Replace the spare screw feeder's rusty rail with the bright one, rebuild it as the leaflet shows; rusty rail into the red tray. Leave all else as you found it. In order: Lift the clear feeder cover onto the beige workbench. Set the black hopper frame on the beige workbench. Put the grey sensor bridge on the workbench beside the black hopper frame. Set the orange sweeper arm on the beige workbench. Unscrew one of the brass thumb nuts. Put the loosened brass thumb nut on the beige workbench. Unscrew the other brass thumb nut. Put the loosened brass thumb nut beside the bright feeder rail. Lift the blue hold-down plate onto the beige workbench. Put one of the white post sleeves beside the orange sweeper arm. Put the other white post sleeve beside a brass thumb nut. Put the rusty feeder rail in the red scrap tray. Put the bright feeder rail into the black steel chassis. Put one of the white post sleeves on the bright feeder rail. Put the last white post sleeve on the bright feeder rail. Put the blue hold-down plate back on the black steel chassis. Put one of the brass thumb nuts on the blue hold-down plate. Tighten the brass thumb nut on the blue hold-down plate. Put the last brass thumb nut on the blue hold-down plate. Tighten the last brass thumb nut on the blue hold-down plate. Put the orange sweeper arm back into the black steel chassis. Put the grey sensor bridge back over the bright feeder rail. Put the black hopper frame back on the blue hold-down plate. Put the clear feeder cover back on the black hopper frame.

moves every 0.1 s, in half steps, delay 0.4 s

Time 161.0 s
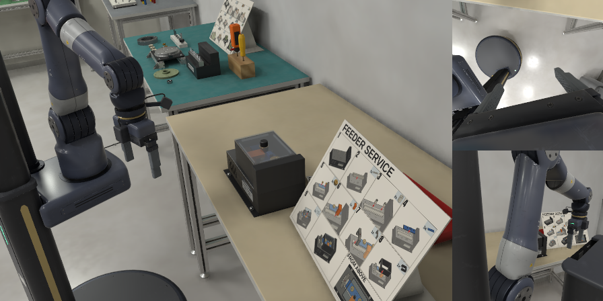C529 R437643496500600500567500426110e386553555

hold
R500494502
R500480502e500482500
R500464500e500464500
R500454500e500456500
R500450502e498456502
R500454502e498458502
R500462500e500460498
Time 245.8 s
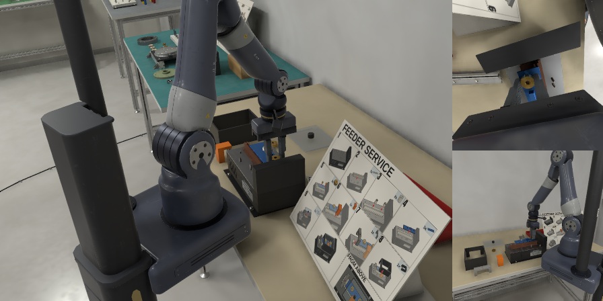C529 R518669536500600500406500465027e486539505

R500500498500382500500
R498500498500384500500
R498500498500382500500
R498498496500384500500
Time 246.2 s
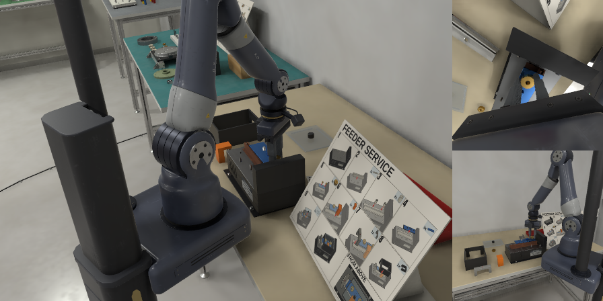C529 R518669536500600500461500408027e486539505

R500498496500384500500
R500498496500382500500
R500498496500384500500
R500498496500386500500
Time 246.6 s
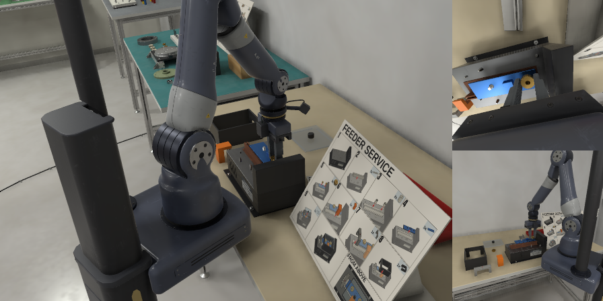C529 R518669536500600500546500411027e486539505

R500498496500384500500
R500498496500382500500
R502500496500382498500
R502500496500384498500
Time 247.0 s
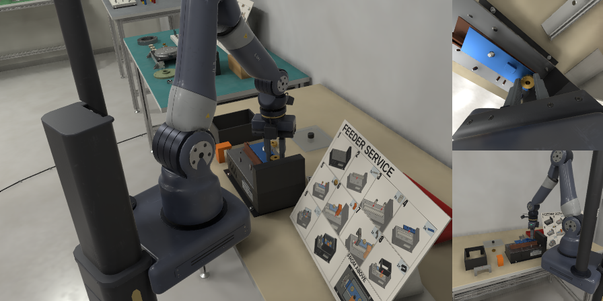C529 R518669536500600500598500481027e486539505

R502500496500382498500
R502500496500384498500
R502500496500382498500
R502500496500380498500
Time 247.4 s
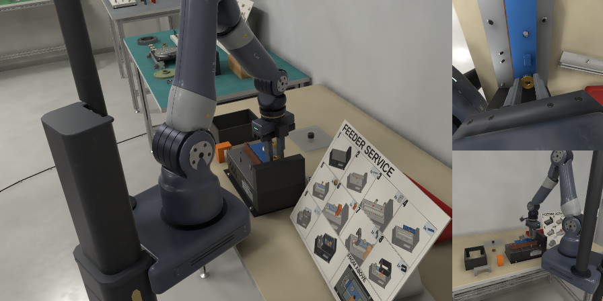C529 R518669536500600500577500564027e486539505

R502500496500386500500
R502500498500414500500
R502500498500460498500
hold
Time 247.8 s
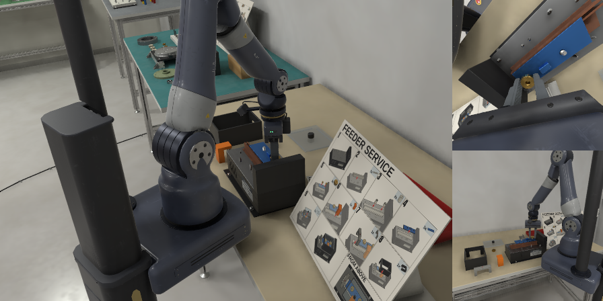C529 R518669536500600500498500600027e486539505

hold
R502500498500500500510
R502500498500500500508
hold
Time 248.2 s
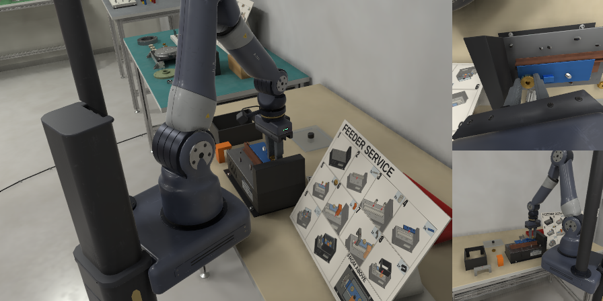C529 R518669536500600500450500587027e486539504

hold
R500498498500512500500
R500498498500556500500
R500500500500596500500
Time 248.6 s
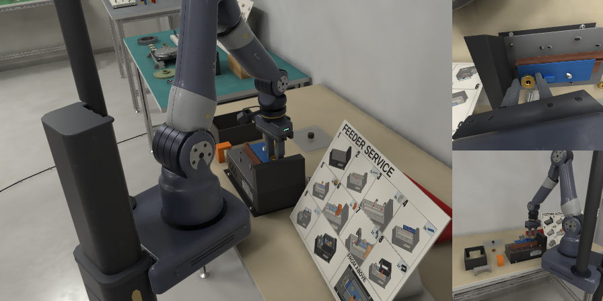C529 R518669536500600500450500587035e486539505

R500500500500614500500
R500500500500616500500
R500498498500616500500
R500498498500618500500
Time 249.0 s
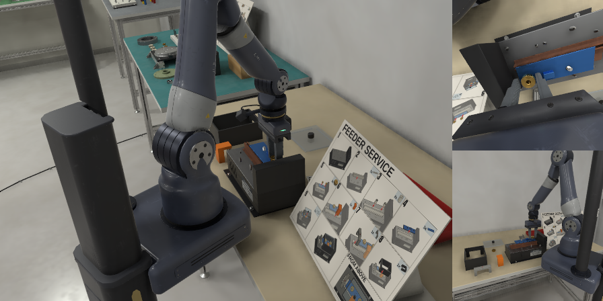C529 R518669535500600500477500597035e486539504

R500500498500618500500
R500500500500616500500
R500500500500618500500
R500500498500618500500
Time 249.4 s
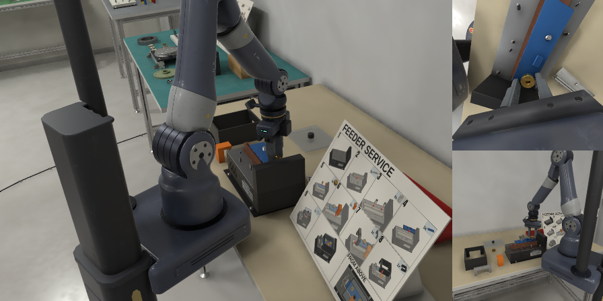C529 R518669536500600500561500580035e486539504

R500500498500616500500
R500498498500614500500
R500498500502618500500
R500500500502618500500
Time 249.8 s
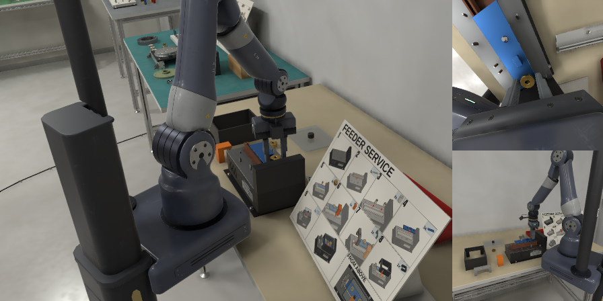C529 R518669536500600500600500502035e486539505

R500500498500618500500
R500500498500618500500
R500500500500616500500
R500500500500616500500
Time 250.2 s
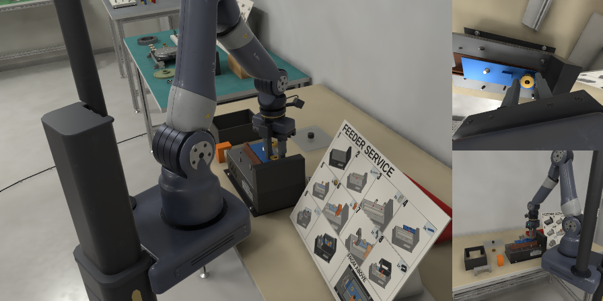C529 R518669536500600500565500424035e486539504

R500498498502616500500
R500498498502618500500
R500500498500616500500
R500500500500604500465
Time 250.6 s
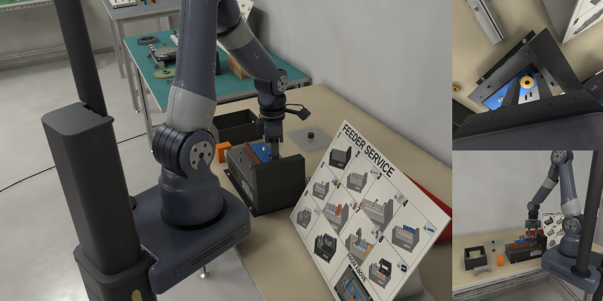C529 R518669536500600500482500402035e486539505

R500500500500560500500
R500500498500520500500
hold
R500500498500488500500
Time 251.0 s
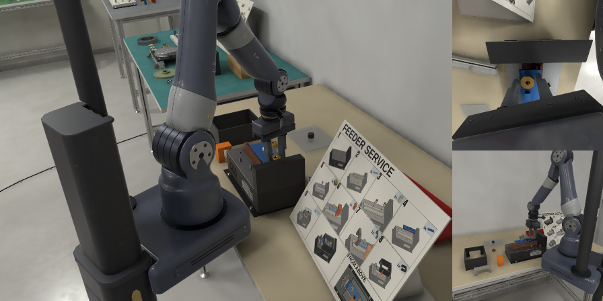C529 R518669536500600500413500452034e486539504

R500498498500446500500
R500498498500404500500
R500498498500384500500
R500498498500382500500
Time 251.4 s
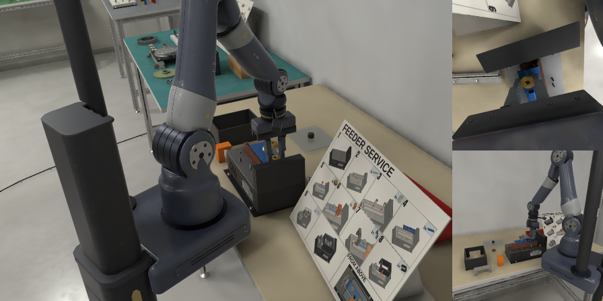C529 R518669536500600500406500467027e486539505

R500498498500384500500
R500498498500384500500
R500498498500382500500
R500496498500382500500
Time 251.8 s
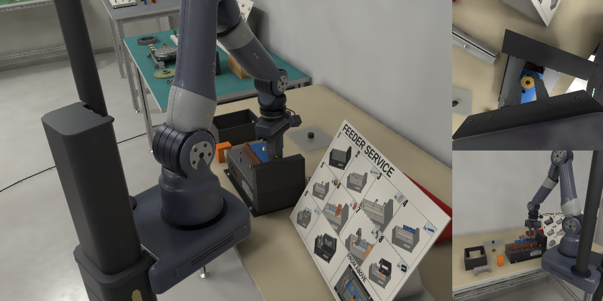C529 R518669536500600500451500413027e486539504

R500496496500382500500
R500496496500382500500
R500496496500382500500
R500496496500384498500
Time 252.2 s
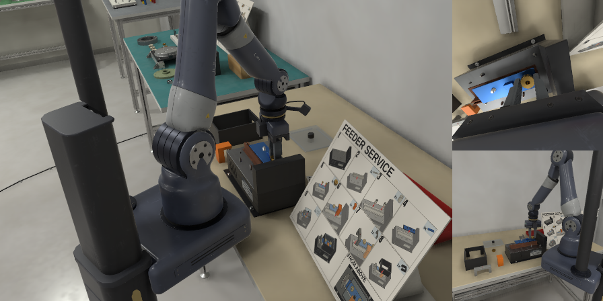C529 R518669536500600500536500407027e486539504

R500496496500382498500
R500496496498382500500
R500496496498382498500
R502494496500382498500
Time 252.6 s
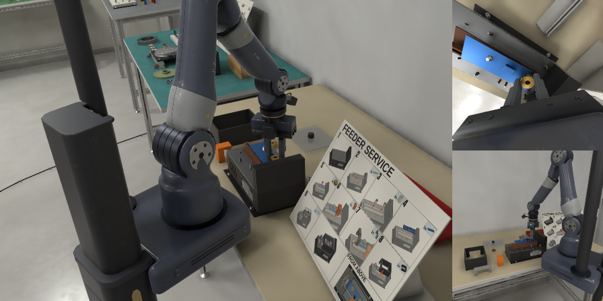C529 R518669536500600500595500469027e486539504

R502494496500382500500
R502494496500384498500
R502494496500384498500
R502494496500382498500
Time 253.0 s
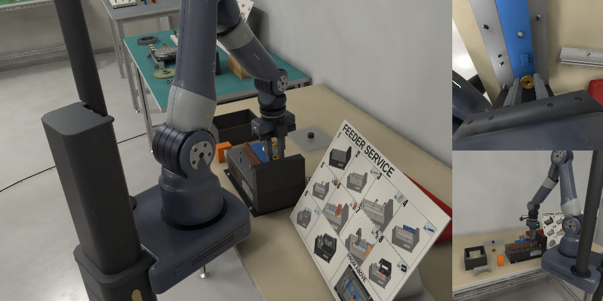C529 R518669536500600500583500556027e486539504

R502494496500382498500
R502494498500396498500
R502498498500436500500
hold
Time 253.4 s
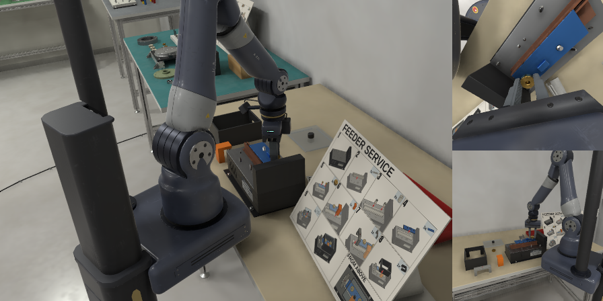C529 R518669536500600500509500600027e486539504

R500498498500498500500
hold
R502496498
R502482500
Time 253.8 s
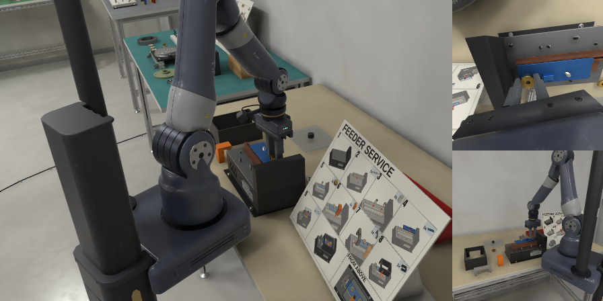C529 R518668536500600500451500587027e485538504

R506468504
R522472519500504500500
R543480539500510500500
R561490559500520500500
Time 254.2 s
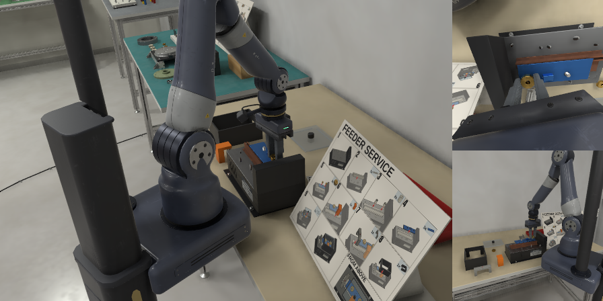C529 R518667536500600500450500587027e485538504

R574494572500532500500
R578500576500542500500
R580506576502550500500
R578526572502556498500
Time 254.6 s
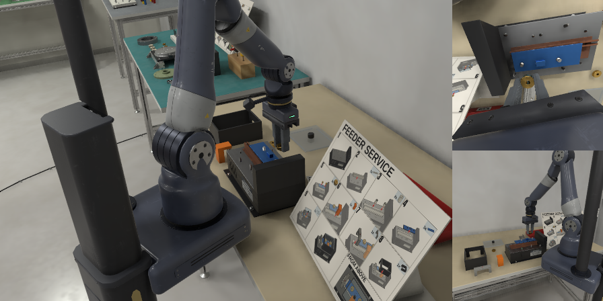C529 R525662542500600500456500590027e485538503

R572548566500556498500
R555572555500552500500
R541590539502548500500
R527592523502538498500
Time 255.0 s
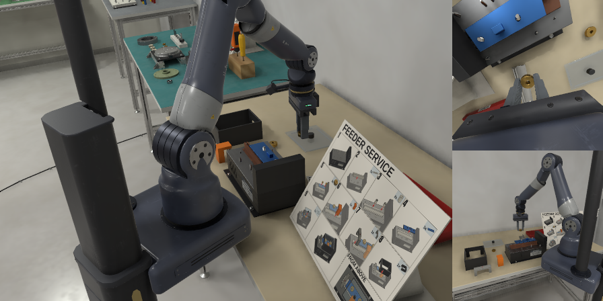C529 R542663559500600500488500599027e497545515

R514584512502526498500
R504568504502514498500
R500548498
R498536498500502500500
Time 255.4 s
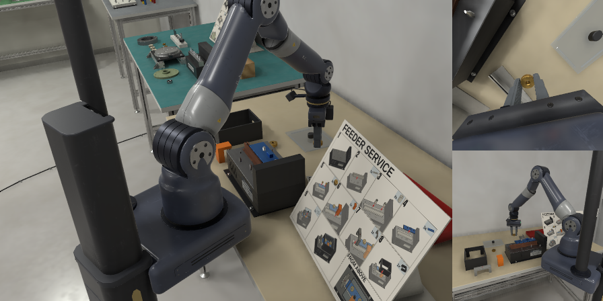C529 R554680570499600499526501596027e511559528

R500526498
R500512498
hold
hold
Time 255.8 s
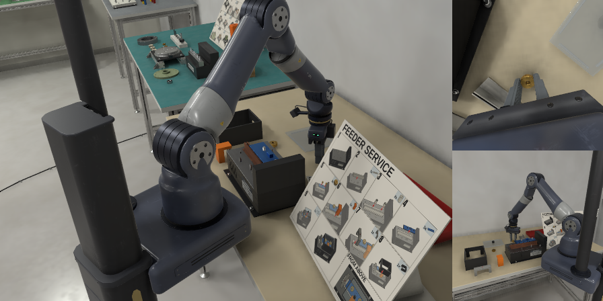C529 R555694572500600500535500594027e517569534

R500502498500500500510
R500498498500500500509
hold
R498494498
R498476498
